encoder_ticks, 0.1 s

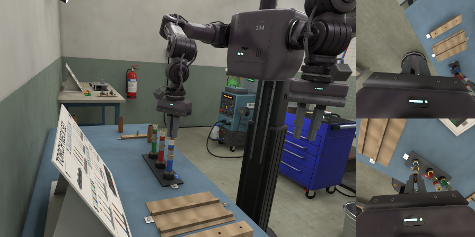R joints 92 4 -110 71 -71 8 -45, 519 7 177, 0 0 -100, 38 -93 0, 9. L joints 120 70 -123 101 -83 9 -23, 449 400 286, 0 0 -100, 63 -78 0, 20. Torso joints 828. Base. Camera 1002 612 434, -62 -74 -25, -78 62 8
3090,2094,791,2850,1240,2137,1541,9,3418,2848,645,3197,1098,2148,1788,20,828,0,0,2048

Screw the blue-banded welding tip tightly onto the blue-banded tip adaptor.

3082,2092,794,2844,1237,2132,1855,0,3415,2847,644,3196,1101,2147,1788,20,830,0,0,2048
